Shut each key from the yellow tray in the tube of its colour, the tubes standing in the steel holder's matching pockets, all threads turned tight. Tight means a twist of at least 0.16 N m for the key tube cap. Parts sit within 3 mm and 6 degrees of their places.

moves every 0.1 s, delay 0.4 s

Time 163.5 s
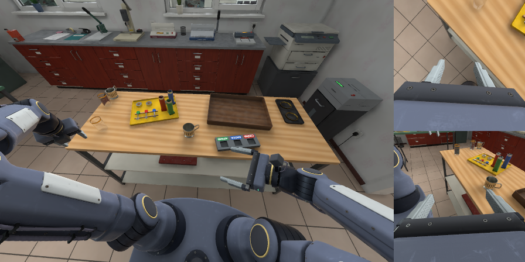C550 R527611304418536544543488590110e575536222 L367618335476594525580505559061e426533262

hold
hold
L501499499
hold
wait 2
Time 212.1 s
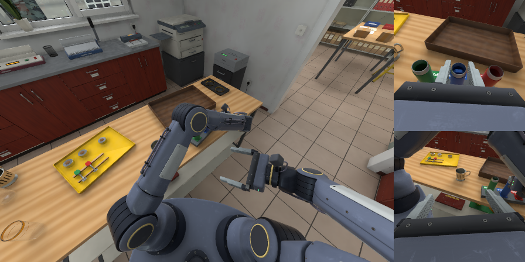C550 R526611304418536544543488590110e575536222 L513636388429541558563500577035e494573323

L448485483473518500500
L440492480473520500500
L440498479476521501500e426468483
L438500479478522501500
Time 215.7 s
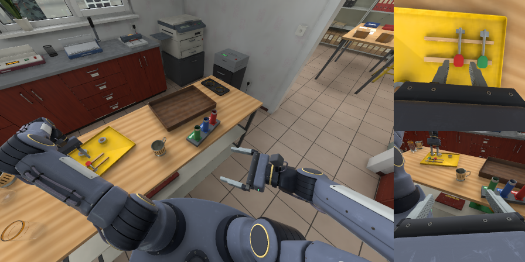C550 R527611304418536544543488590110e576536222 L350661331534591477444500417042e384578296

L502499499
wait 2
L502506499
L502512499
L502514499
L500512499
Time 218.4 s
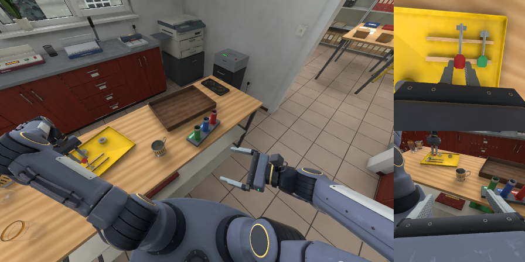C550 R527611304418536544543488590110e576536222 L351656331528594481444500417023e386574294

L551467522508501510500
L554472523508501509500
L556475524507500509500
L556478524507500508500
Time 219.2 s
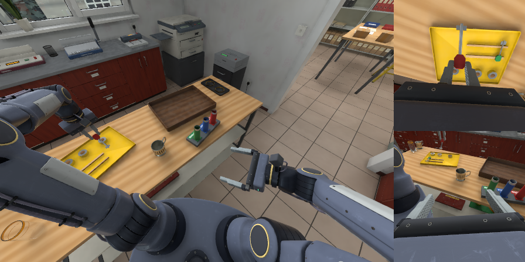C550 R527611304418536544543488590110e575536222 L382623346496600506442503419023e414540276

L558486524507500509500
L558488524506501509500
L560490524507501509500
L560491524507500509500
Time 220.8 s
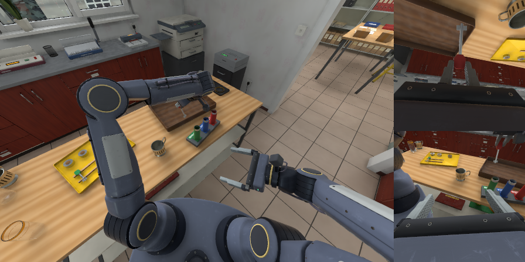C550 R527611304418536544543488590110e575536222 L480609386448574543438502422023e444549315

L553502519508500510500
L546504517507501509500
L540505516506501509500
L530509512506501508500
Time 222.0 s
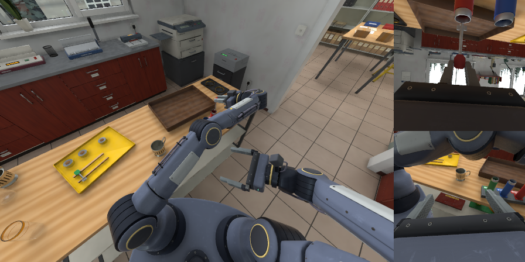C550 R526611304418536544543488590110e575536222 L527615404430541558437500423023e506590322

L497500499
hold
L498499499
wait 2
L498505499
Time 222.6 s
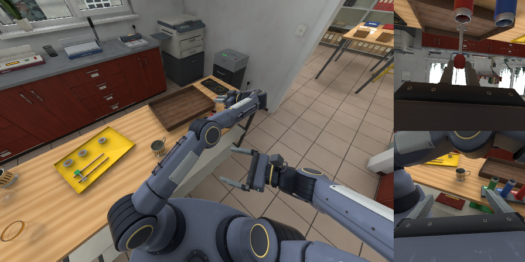C550 R526611304418536544543488590110e575536222 L527616404430541558436500423023e506589322

L498512500
L498515500
L499517499499500500500
L499522499
L499527499
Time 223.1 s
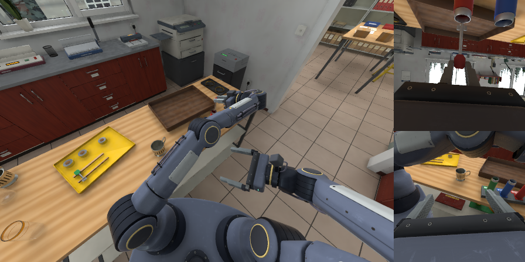C550 R526611304418536544543488590110e575536222 L526616404430541558436500423023e505588322

L499527499
L499523499
L499518499
L499514499e499510504
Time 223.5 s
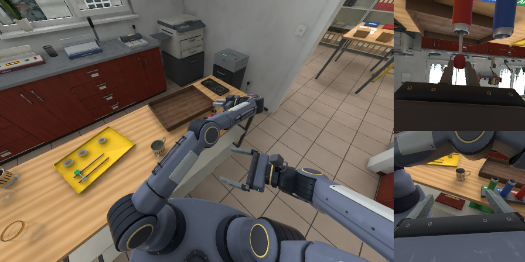C550 R526611304418536544543488590110e575536222 L526624404429541558436499423023e505591323

L499507499
L498502499
hold
hold
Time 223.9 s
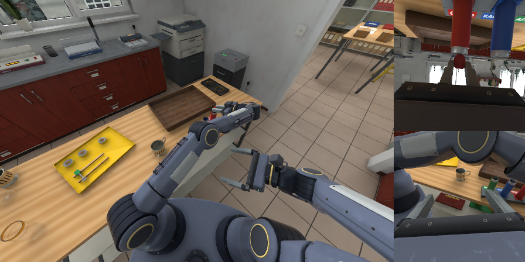C550 R526611304418536544543488590110e575536222 L526634404429541558437499423023e505595324

L499499499500500500512
hold
hold
hold
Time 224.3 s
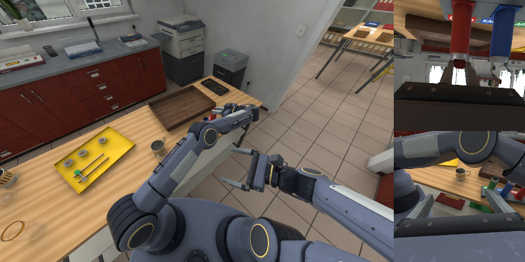C550 R526611304418536544543488590110e575536222 L526636404430541558436499423023e505597325

hold
hold
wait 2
L499497499500499499500
L499485499501498496500
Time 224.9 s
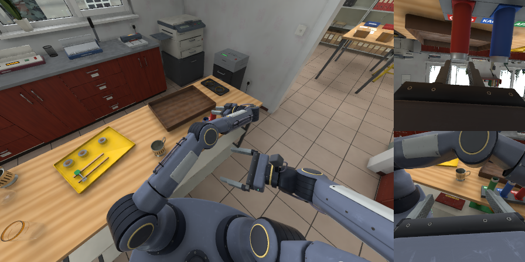C550 R526611304418536544543488590110e575536222 L526636404429541558436499423035e505597325

L497473498501497492500
L486475493503495486500
L473484488506493482500
L465489485507492480500
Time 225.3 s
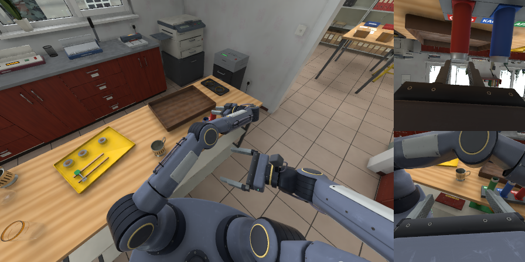C550 R526611304418536544543488590110e575536222 L526636404429541557437500423035e505597325

L457493481508490478500
L447496477510487475500e428456503
L440498474510484474500e423460497
L439500473509483474500e426465488
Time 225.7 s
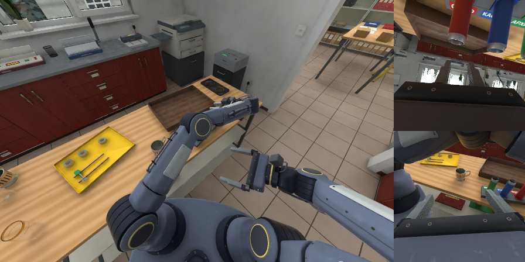C550 R526611304418536544543488590110e575536222 L521628402434551555443514419035e495583327

L439500472508483474500e429468480
L439501472507483475500
L440500473506482476500
L441501474506481476500
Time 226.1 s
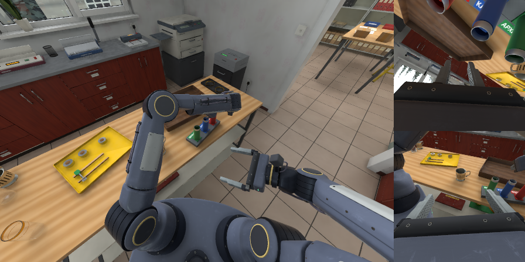C550 R527611304418536544543488590110e575536222 L501626393444564553467541415035e468564328

L440501473505480477500
L441502473504481478500
L440502472503480478500
L441502472502479479500
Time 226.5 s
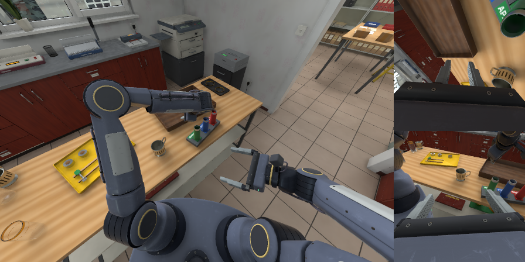C550 R527611304418536544543488590110e575536222 L477626382457576549505556417035e440551317

L441502472500478480500
L442503473499478481500
L441504473499478482500
L440505471498477483503
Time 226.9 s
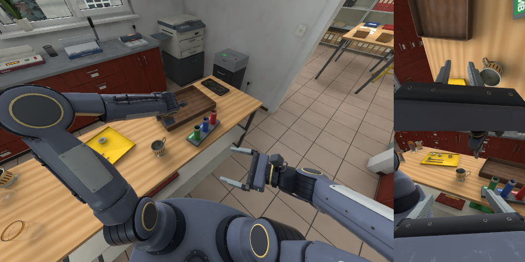C550 R527611304418536544543488590110e575536222 L452627372470585544545553428035e422542294

L442506472497477484500
L442507472496476485500
L443508471495476486500
L441508470494475487500
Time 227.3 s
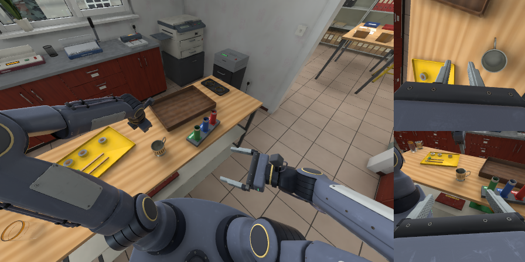C550 R527611304418536544543488590110e575536222 L427628361482592536578535448035e421536273

L442509471493475489500
L441510470492474490503
L442511470491475491500
L444512471491475492500e475514514
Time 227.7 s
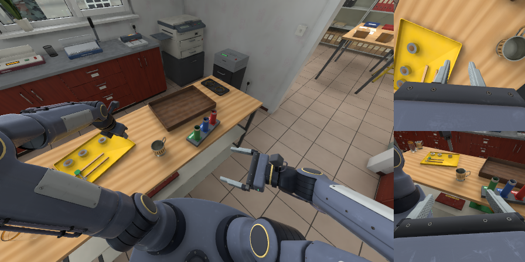C550 R527611304418536544543488590110e575536222 L403631349493596527597514478038e423535268

L444514471491474493500
L447516472490474494500
L449519473489473494500
L452522475489473495503
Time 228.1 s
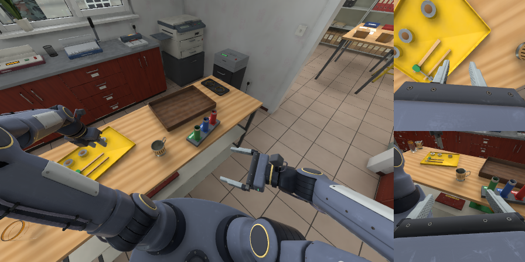C550 R527611304418536544543488590110e576536222 L379635337500599515599498513041e417538272

L459529477488473495500
L469535482488474494500
L481538488489478495500
L493533495492484496500
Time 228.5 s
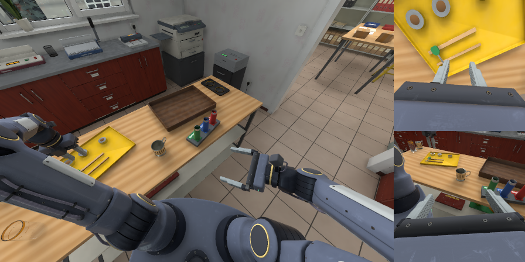C550 R527611304418536544543488590110e576536222 L357642326507600502587493549041e405547280

L501519499495492498500
L502507499498497500500
hold
hold
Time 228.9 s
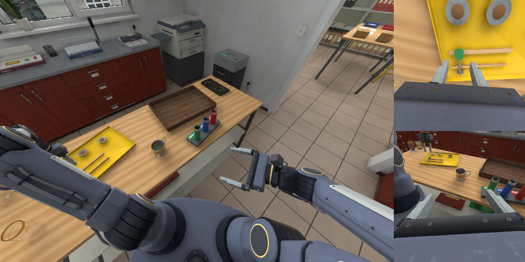C550 R527611304418536544543488590110e576536222 L343656318517598489563498578044e392562288

hold
hold
hold
L502499500
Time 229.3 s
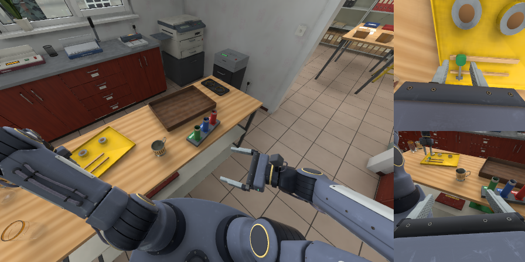C550 R527611304418536544543488590110e576536222 L343662318520597486556500583044e390566290

L503499500
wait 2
L500505500
L499511501500499500500
L499514501
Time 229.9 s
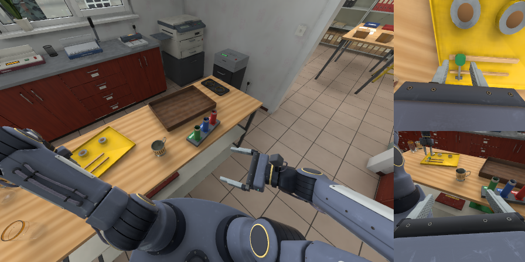C550 R527611304418536544543488590110e576536222 L343662318520597486557500582044e390566290

L500511500
L501506500
L501502499
hold
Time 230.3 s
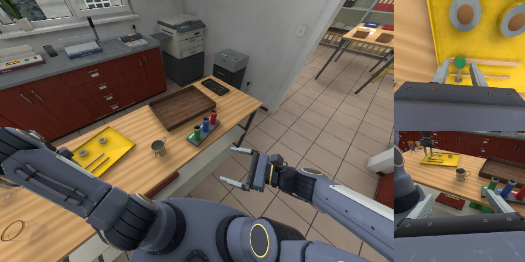C550 R527611304418536544543488590110e576536222 L343665318520597486556500583044e389567291

hold
L501499500500500500460
L501499500500500500460
L501499500500500500460
hold
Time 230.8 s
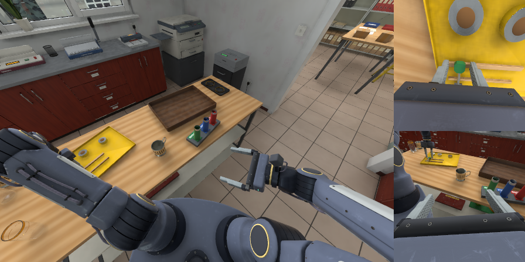C550 R527611304418536544543488590110e576536222 L343667318520597486556500583044e388569292

hold
L501499499501500500470
hold
L501499499500500500500
L500496499
L500484500501500502500
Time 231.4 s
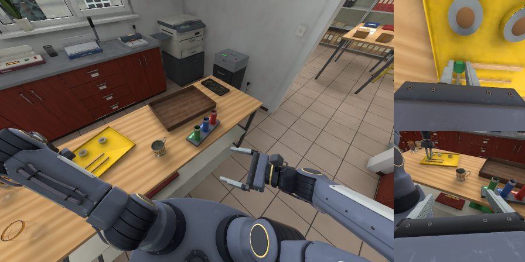C550 R527611304418536544543488590110e576536222 L343667319520597486556500583023e388569292

L500468500503500504500
L500451501507500508500
L501441503510501511500
L513440508511501513500
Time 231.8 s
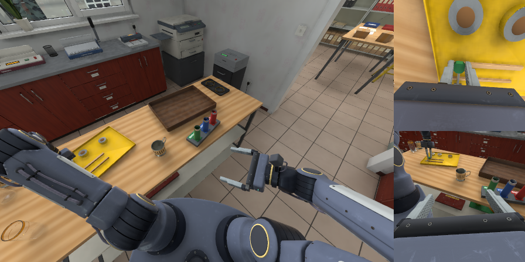C550 R527611304418536544543488590110e576536222 L343667318520597487556500583023e388569292

L528445514510501514500
L542455518509501513500
L550464521509501511500
L555471522508501509500
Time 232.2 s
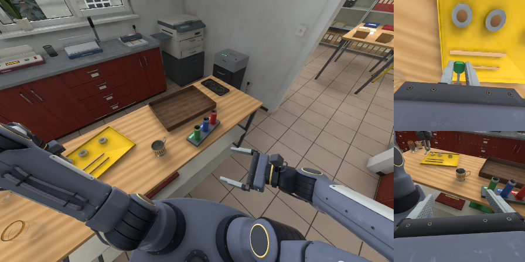C550 R527611304418536544543488590110e576536222 L343646320507600497557498582023e397556285

L557474523507501509500
L558477523507500508500
L558479523507500508500
L559480523507501508500
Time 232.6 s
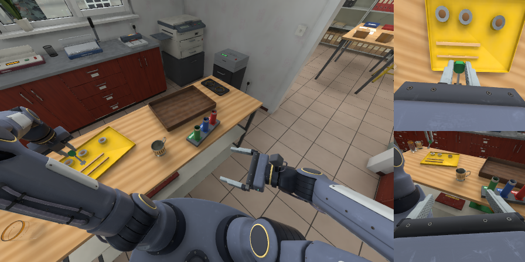C550 R527611304418536544543488590110e576536222 L360629327489599511558498581023e416539274

L558482523507501508500e514497483
L559484522507501508500
L560485522507500509500
L561487522508501510500
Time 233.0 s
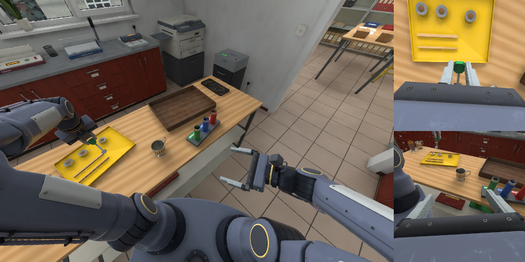C550 R527611304418536544543488590110e576536222 L384620337477595520559497581023e428533262

L562489522508500510500
L562491520508500510500
L562492520509500510500
L562494519509501511500
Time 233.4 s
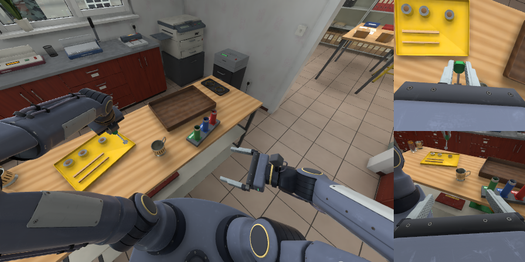C550 R527611304418536544543488590110e575536222 L408613346465589530560497580023e431532256

L562495519510500512500
L562497518510500513500
L562499517510500513500
L564501516510500513500
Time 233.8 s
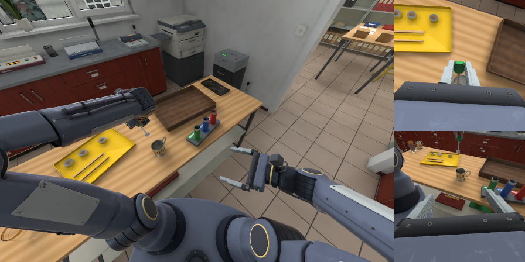C550 R527611304418536544543488590110e575536222 L434610355452578540561497579023e424534267

L562502515510500513500e566515552
L561503514510500514500e579507531
L559502513510501514500e583505513
L558504512510501513500e583509504
